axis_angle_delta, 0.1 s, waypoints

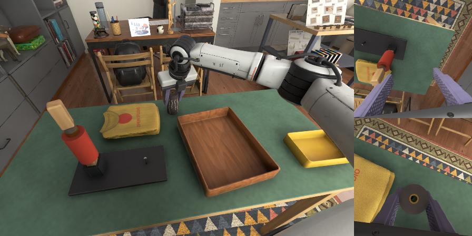R 661 -213 64, 37 1 -93, 4 -100 0, 49. L 389 224 334, 34 -2 -94, -16 98 -7, 90. Base. Head -22 43. Camera 147 -31 473, 68 -27 -69, -37 -93 0

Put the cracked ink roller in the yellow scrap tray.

right position: 0.1 0.1 5.7; rotation: 0.12 -0.08 0.99 1.0; gripper: 3.9
left position: 0.0 0.0 0.0; rotation: 0.67 0.39 0.63 0.4
base: 0.0 0.0 0.0
head: 0.4 0.0
